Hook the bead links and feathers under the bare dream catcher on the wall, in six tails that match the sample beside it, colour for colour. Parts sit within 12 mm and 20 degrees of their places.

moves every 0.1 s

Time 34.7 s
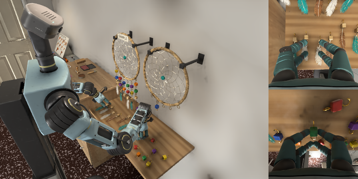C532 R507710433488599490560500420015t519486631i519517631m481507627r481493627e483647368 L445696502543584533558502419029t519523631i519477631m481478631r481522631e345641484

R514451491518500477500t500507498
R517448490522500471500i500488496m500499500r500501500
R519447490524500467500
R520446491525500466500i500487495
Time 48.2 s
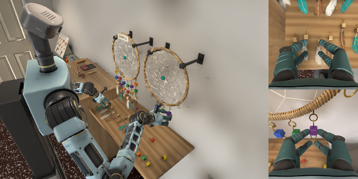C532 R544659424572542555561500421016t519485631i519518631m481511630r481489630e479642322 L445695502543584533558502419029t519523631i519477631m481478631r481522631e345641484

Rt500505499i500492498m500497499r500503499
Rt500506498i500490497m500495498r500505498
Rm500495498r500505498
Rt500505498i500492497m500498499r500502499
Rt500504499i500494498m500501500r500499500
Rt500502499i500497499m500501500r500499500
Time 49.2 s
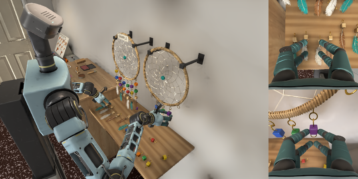C532 R545659424572542555561500421020t519483631i519519631m481509629r481491629e479643322 L445696502543584533558502419029t519523631i519477631m481478631r481522631e345641484

R497499498t500496500i500504500m500507501r500493501
R493499495t500493500i500505500m500512502r500488502
R487500490500500501500m500513502r500487502e496495488
R479504487499501505500m500510502e494494485
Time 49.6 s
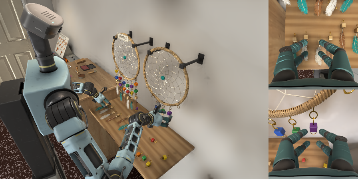C532 R543659424572542555561500421029t519478631i519523631m481516630r481483630e478642321 L445695502543584533558502419029t519523631i519477631m481478631r481522631e345641484

R471509485498502511500m500506501r500494501e495493485
R465518486497505520500e496496492
R460526489494508529500m500502500e500501502
R458532492492511536500e503508513
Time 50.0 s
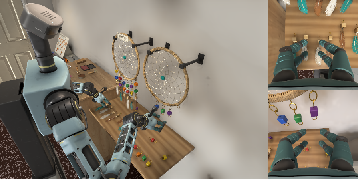C532 R533664418565556550556508418034t519475631i519525631m481524631r481476631e477641317 L445695502543584533558502419029t519523631i519477631m481478631r481522631e345641484

R457536495490513540500e505513524
R457537496488515541500e505517532
R457538497486516541500e505519538
R458538498484517541500e504519542
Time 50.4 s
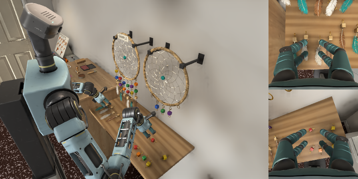C532 R519677416540585533536518409034t519475631i519525631m481525631r481475631e478645326 L445695502543584533558502419029t519523631i519477631m481478631r481522631e345641484

R459538499482519540500
R460538499481520538500
R461539500479520535500
R465538500479518531500
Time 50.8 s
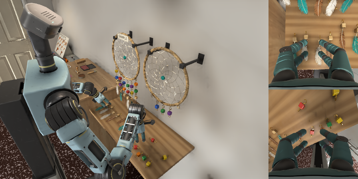C532 R505691415504600508509508401034t519475631i519525631m481525631r481475631e477651340 L445696502543584533558502419029t519523631i519477631m481478631r481522631e345641484

R472534500481515525500
R479527499486511518500
R487518499492506510500
R493510499496503505500
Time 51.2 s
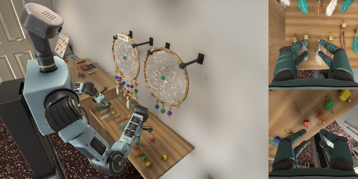C532 R497701415480598491495489401034t519475631i519525631m481525631r481475631e476654351 L445696502543584533558502419029t519523631i519477631m481478631r481522631e345641484

hold
hold
hold
hold
R500507500
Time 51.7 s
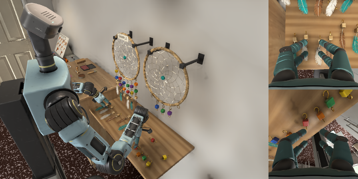C532 R496702415478597489494488401034t519475631i519525631m481525631r481475631e475654352 L445696502543584533558502419029t519523631i519477631m481478631r481522631e345641484

R500514500
R500520500
R500520500
R500517499
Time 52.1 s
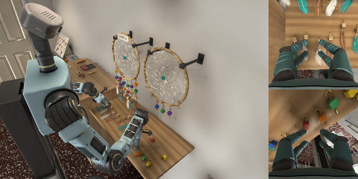C532 R497707415478597489494488401034t519475631i519525631m481525631r481475631e475654352 L445696502543584533558502419029t519523631i519477631m481478631r481522631e345641484

R499513500
R499510502
R500508505e503499504
R500508507502500500500
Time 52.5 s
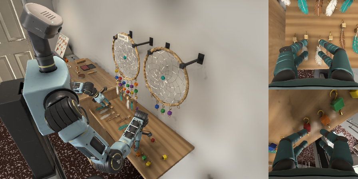C532 R497710416479597490494489401030t519478630i519525631m481525631r481475631e474654353 L445695502543584533558502419029t519523631i519477631m481478631r481522631e345641484

R501509509503500500500t500496502
R501509511506500500500t500493502
R501510512506500500500t500493502
R501508512507500500500
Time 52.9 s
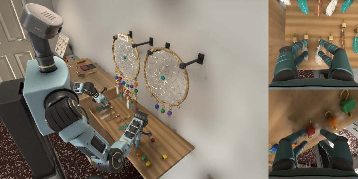C532 R497713420479598495494494400035t519474631i519525631m481525631r481475631e474655354 L445696502543584533558502419029t519523631i519477631m481478631r481522631e345642484

R500506511507500500500t499500500
R499505507t500502500
hold
hold
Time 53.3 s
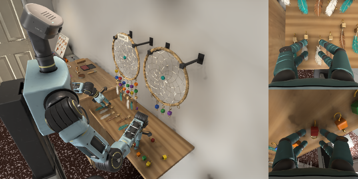C532 R497715423479598500494499400034t519474631i519525631m481525631r481475631e474655355 L445695502543584533558502419029t519523631i519477631m481478631r481522631e345641484

Rt500506500i500494500m500494500r500506500
Rt500504499i500495499m500495499r500505499
Rt500513496i500481494m500481494r500519494
Rt500505500i500495500m500495500r500505500
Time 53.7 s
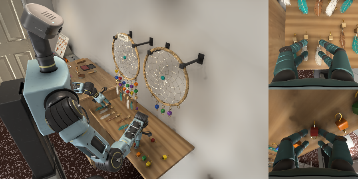C532 R497715423479598501494500400022t519480630i519519630m481518630r481482630e474655355 L445696502543584533558502419029t519523631i519477631m481478631r481522631e345641484

Ri500497501m500498501r500503501
Rt500500501i500499500m500501501r500499501
Rt500511495i500481492m500484493r500517493
Rt500521489i500467481m500469482r500531482
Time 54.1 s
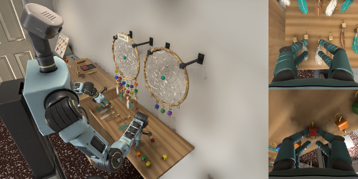C532 R497715423479598501494500400016t519483631i519515630m481512629r481488629e474655355 L445696502543584533558502419029t519523631i519477631m481478631r481522631e345641484

Rt500523487i500466478m500469480r500531479
R499499499t500523489i500466479m500476485r500524484
Rt500521490i500467480m500478486r500522486
hold
hold
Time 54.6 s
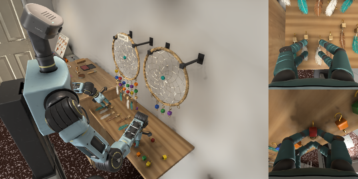C532 R497715423479598501494500400013t519485629i519514630m481505626r481495627e474655355 L445696502543584533558502419029t519523631i519477631m481478631r481522631e345641484

R500485501503498497500t500520491i500468481m500479487
R501470503505496493500
R504455508510492485500r500521487
R506449512514488478500
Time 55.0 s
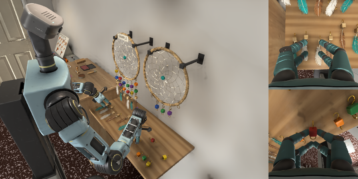C532 R498707424486599505498505400013t519485629i519514630m481505627r481495627e474655352 L445696502543584533558502419029t519523631i519477631m481478631r481522631e345641484

R509446517517484470500e504495475
R511444520519482465500e506493475
R513443523518481461500t500519491i500469482m500480488r500520487e502496480
R514443524517481459500e497499486
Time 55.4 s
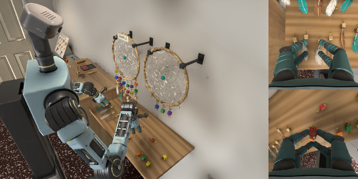C532 R503687432523593528526522406013t519485629i519514630m481505627r481495627e475653344 L445696502543584533558502419029t519523631i519477631m481478631r481522631e345641484

R515443526515482457500e499499490
R516442526513484456500e504496493
R518443527510486455500t500519492r500520488e509494497
R519446526508488456500e511493501
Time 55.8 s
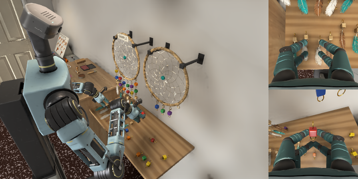C532 R509668441556568547551516416013t519485629i519514630m481505627r481495627e476653342 L445695502543584533558502419029t519523631i519477631m481478631r481522631e345641484

R520453525506490461500
R518463522505493469500i500470483m500481489
R514476516503496479500
R509486510t500518492i500471484m500482489r500519489
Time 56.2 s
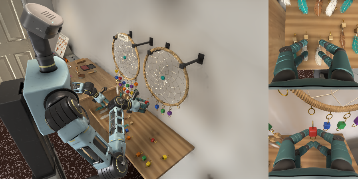C532 R516657449571544554560501420013t519485630i519514630m481505627r481495627e479651344 L445696502543584533558502419029t519523631i519477631m481478631r481522631e345641484

R504494504501499495500
Rt500517493i500472485m500482490r500518490
hold
hold
R504499502m500483490r500517490
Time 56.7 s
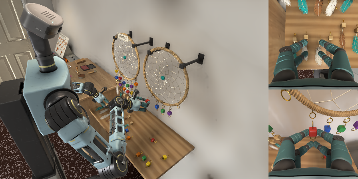C532 R516656449572542555561500421013t519484630i519514630m481505627r481495627e479651345 L445696502543584533558502419029t519523631i519477631m481478631r481522631e345641484

R508499506t500516494i500473486m500484491r500516490
R511498508
R511499508i500474487m500485491r500515491
R510499507
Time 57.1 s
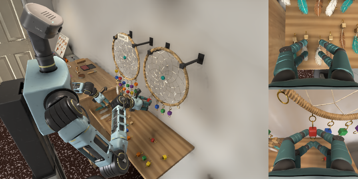C532 R519655452572542555561500421013t519484630i519514630m481505627r481495627e480650347 L445696502543584533558502419029t519523631i519477631m481478631r481522631e345641484

R508500506t500515494i500476488m500486492r500514492
R506501504m500487493r500513492
R504503502t500514495i500477489r500513493e503498502
R502506500m500488493e502499499
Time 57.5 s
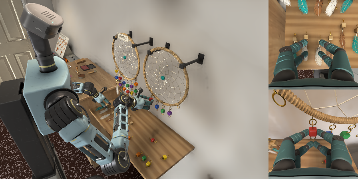C532 R522656454572542555561500421014t519484630i519514630m481506627r481495627e481650349 L445696502543584533558502419029t519523631i519477631m481478631r481522631e345641484

R500507499r500512493
R499508499i500478489m500488494
R498507499t500513495r500512494
Ri500478490m500489494r500511494
